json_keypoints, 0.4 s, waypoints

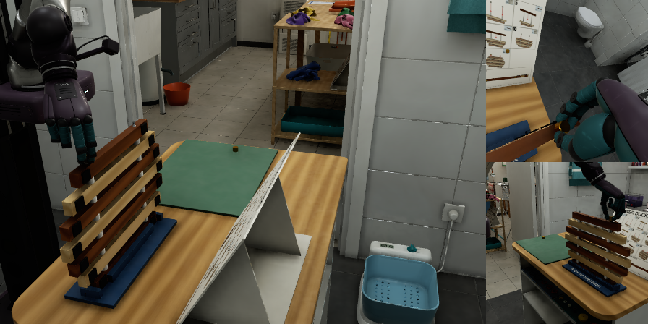R 497 -443 299, -1 2 -100, 66 -75 -2, 9, tips 15 34 124, 23 58 125, 6 57 125, -10 43 56, -22 42 51. Base. Camera 1011 -1160 689, -26 86 -44, 96 28 0
{"arm": {"points": [497.4, -445.2, 418.9, 487.3, -432.3, 299.2, 506.2, -453.7, 298.7], "thumb": [15.1, 34.1, 124.0], "index": [23.2, 58.2, 125.5], "middle": [6.0, 57.2, 124.6], "ring": [-9.7, 43.0, 55.8], "little": [-21.8, 42.0, 50.8]}, "base": [0.0, 0.0, 0.000]}

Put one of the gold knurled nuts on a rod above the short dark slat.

{"arm": {"points": [500.9, -443.2, 418.9, 501.7, -431.9, 299.0, 499.4, -451.8, 298.8], "thumb": [16.6, 46.9, 119.9], "index": [21.5, 49.1, 122.4], "middle": [5.9, 52.7, 122.8], "ring": [-10.2, 42.5, 55.9], "little": [-21.3, 41.4, 51.1]}, "base": [0.0, 0.5, 0.000]}
